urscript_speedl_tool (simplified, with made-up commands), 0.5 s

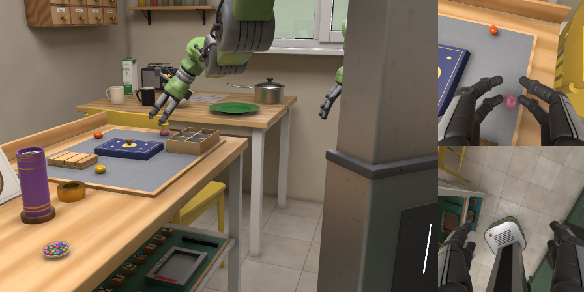R 386 272 1245, -3 100 3, 100 3 0, 126, tips 18 -74 147, 18 74 147, -18 74 147, -18 -74 147. L -197 303 1348, -57 82 6, 11 0 99, 26, tips 18 21 147, 18 -21 147, -18 -21 147, -18 21 147. Base. Camera 377, 0 29 96, 100 0 0

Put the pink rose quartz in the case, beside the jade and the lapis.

right: speedl(in_tool([0.000, 0.000, 0.000, 0.00, 0.00, 0.00]), a=5)
right: rq_move(0)
right: set_thumb([0.000, 0.000, 0.000])
right: set_index([0.000, 0.000, 0.000])
right: set_middle([0.000, 0.000, 0.000])
right: set_ring([0.000, 0.000, 0.000])
left: speedl(in_tool([-0.041, -0.002, 0.062, 0.06, 0.02, -0.09]), a=5)
left: rq_move(188)
left: set_thumb([0.000, 0.008, 0.000])
left: set_index([0.000, -0.006, 0.000])
left: set_middle([0.000, -0.008, 0.000])
left: set_ring([0.000, 0.008, 0.000])
set_base([0.000, 0.000, 0.000])
